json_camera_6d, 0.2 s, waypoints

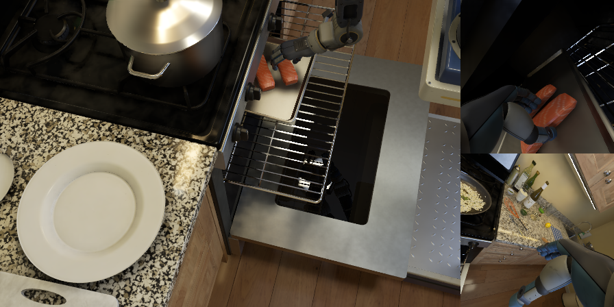R 346 -749 974, 6 44 90, -52 -75 40, 81, tips 13 -10 103, 18 89 104, 3 90 105, -11 90 102. L 155 -264 1394, -19 34 92, 97 -4 22, 47, tips 12 -9 104, 18 -69 105, 3 -69 105, -11 -70 102. Camera 1179, -6 -44 -90
{"right": {"position": [0.346, -0.749, 0.974], "rotation": [-0.849, 0.495, -0.184, -0.524, -0.749, 0.405], "gripper": 0.081, "thumb": [0.013, -0.010, 0.103], "index": [0.018, 0.089, 0.104], "middle": [0.003, 0.090, 0.105], "ring": [-0.011, 0.090, 0.102]}, "left": {"position": [0.155, -0.264, 1.394], "rotation": [-0.116, -0.940, 0.322, 0.974, -0.044, 0.222], "gripper": 0.047, "thumb": [0.012, -0.009, 0.104], "index": [0.018, -0.069, 0.105], "middle": [0.003, -0.069, 0.105], "ring": [-0.011, -0.070, 0.102]}}

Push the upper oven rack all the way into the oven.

{"right": {"position": [0.346, -0.749, 0.973], "rotation": [-0.849, 0.495, -0.183, -0.524, -0.749, 0.405], "gripper": 0.081, "thumb": [0.013, -0.010, 0.103], "index": [0.018, 0.089, 0.104], "middle": [0.003, 0.090, 0.105], "ring": [-0.011, 0.090, 0.102]}, "left": {"position": [0.166, -0.273, 1.370], "rotation": [-0.117, -0.940, 0.322, 0.974, -0.045, 0.222], "gripper": 0.048, "thumb": [0.012, -0.008, 0.104], "index": [0.018, -0.070, 0.105], "middle": [0.004, -0.069, 0.105], "ring": [-0.011, -0.071, 0.102]}}
